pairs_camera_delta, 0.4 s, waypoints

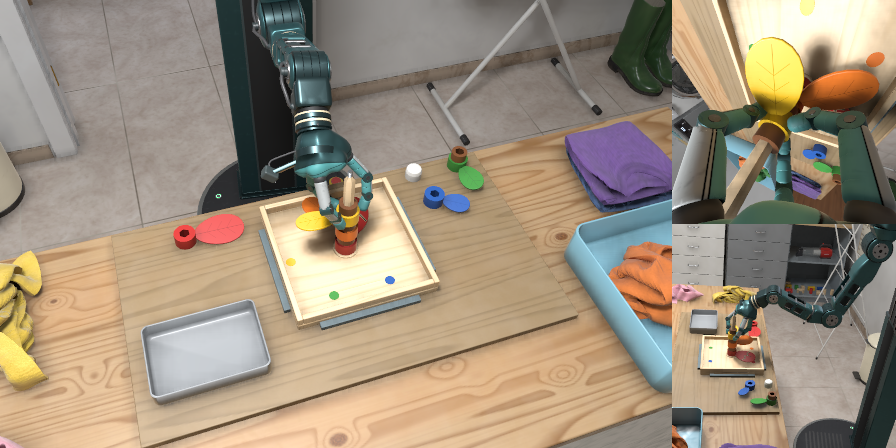R 13 -23 1082, 32 79 52, 23 -59 77, 35, tips 0 -30 153, 12 7 136, -29 17 154. Camera 966, 3 -62 -78

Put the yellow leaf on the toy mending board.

position x=+0 y=+0 z=+0 grip=-19 thumb thumb_x=+0 thumb_y=+10 thumb_z=-2 index index_x=+0 index_y=+1 index_z=+0 middle middle_x=+9 middle_y=-5 middle_z=-1
